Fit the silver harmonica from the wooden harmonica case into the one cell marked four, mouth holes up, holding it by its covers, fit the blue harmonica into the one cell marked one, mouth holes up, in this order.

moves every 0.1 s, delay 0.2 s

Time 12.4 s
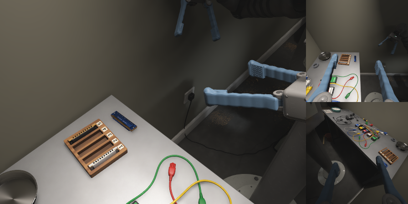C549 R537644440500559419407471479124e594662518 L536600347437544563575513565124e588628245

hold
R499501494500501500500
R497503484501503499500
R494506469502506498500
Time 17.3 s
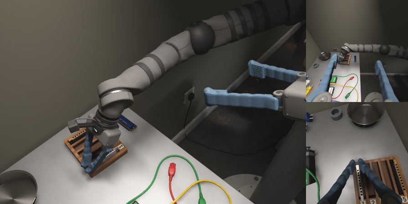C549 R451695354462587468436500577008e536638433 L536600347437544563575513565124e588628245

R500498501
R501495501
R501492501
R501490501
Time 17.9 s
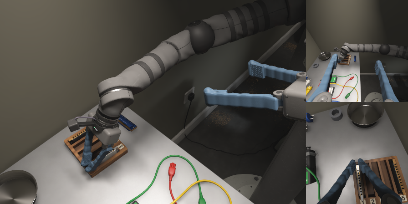C549 R451693354461587468436500577008e536637434 L536600347437544563575513565124e588628245

R500493499
R498497498
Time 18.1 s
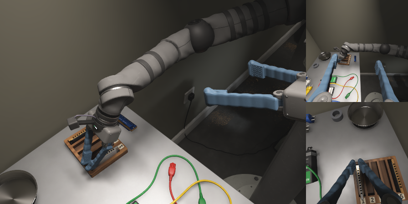C549 R451692355461587468436500577008e535636434 L536600347437544563575513565124e588628245

R497500498
R498502498
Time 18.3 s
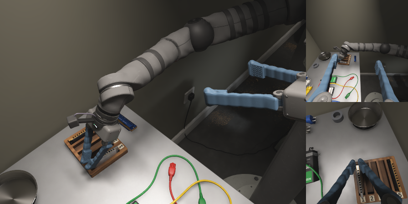C549 R451690354461587468436500577008e535636434 L536600347437544563575513565124e588628245

R499503499500500500516
hold
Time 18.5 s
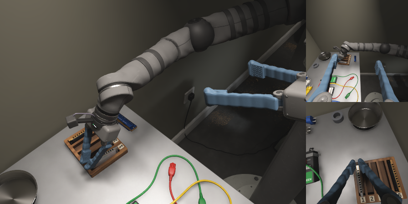C549 R450690354462587468436500577008e535636433 L536600347437544563574513565124e588628245

hold
hold
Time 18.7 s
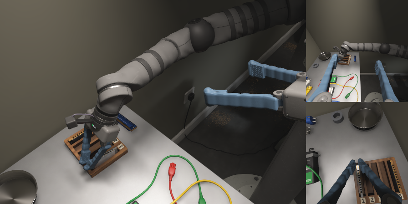C549 R450691354462587468436500577010e535636433 L536600347437544563574513565124e588628245

hold
hold
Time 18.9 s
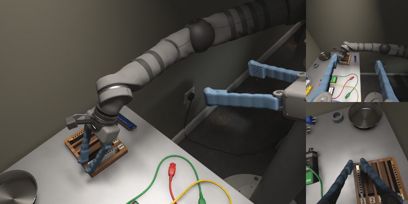C549 R450691354462587468436500577024e535636433 L536600347437544563575513565124e588628245

R503501502499500501500
R508503507498500502500
R514506512497500503500
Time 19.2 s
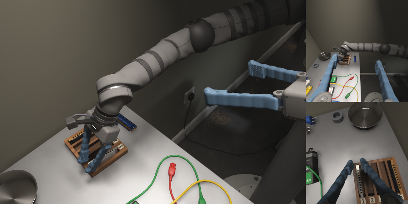C549 R450691354461586468436500577024e535636433 L536600347437544563574513565124e588628245

R518507516497500504500
R519507516496500504500
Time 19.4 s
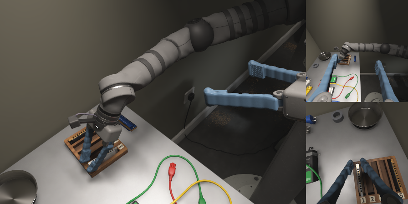C549 R452692356460585467436500577024e535639439 L536600347437544564575513565124e588628245

R517505514497500503500
R512504509498500502500
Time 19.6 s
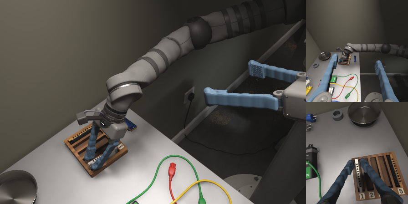C549 R457693359457583465437500577024e536642446 L536600347437544564575513565124e588628245

hold
hold
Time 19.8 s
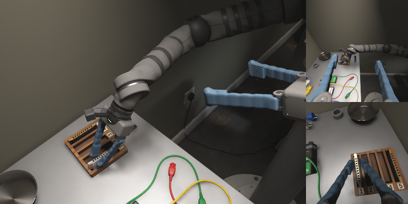C549 R458694360456582464437500577024e537644451 L536600347437544564575513565124e588628245

hold
hold
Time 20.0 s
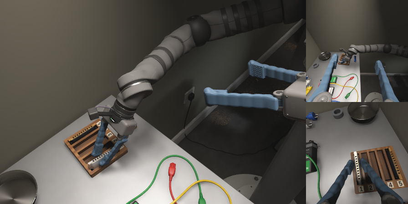C549 R459694361456582464436500577024e537645452 L536600347437544563575513565124e588628245

R501500501
R501501501500499500488
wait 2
